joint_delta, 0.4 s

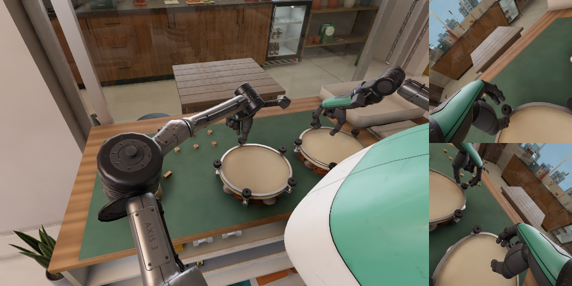R joints 117 66 -82 99 90 -68 8, 630 -269 122, -1 -1 -100, 90 43 -1, 36, tips 15 21 124, 24 73 126, 7 72 125, -10 40 66, -22 39 60. L joints 129 20 -104 81 79 -65 59, 685 -2 97, -1 0 -100, -99 13 1, 32, tips 15 -24 124, 24 -70 125, 6 -70 125, -10 -40 65, -22 -40 58. Torso joints 113. Base. Camera 112 214 569, 75 -16 -64, -22 -98 -1

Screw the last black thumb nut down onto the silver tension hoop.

R500499500500499500501500t500500501i500500500m500500500r500500499l500500500 L515345459362503271871501t500500501i501500500m500500500r500500501l500501501 B500500500
